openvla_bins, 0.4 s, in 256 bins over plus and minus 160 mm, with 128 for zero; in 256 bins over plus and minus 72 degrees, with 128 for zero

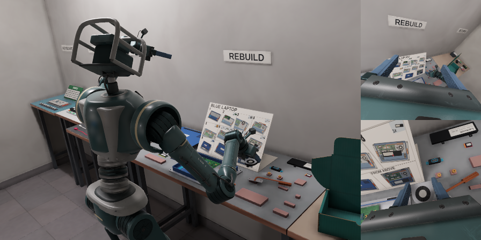R 342 181 1499, 55 50 67, 68 19 -70, 54. L -60 -306 1514, 96 22 18, 13 22 -97, 110. Base. Camera 811, -11 -93 -34

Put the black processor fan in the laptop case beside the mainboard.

56 132 163 128 127 128 111 128 128 128 128 128 128 255 128 128 128
